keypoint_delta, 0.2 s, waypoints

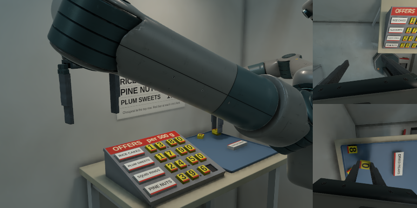R 309 453 1513, -1 100 1, 44 1 -90, 39. L -162 174 740, 0 100 0, 68 0 73, 128. Base. Camera 510, 0 20 98, 100 2 0

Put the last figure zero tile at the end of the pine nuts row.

R493461445479498486510502526 L500500499500500501500500501 B500500500
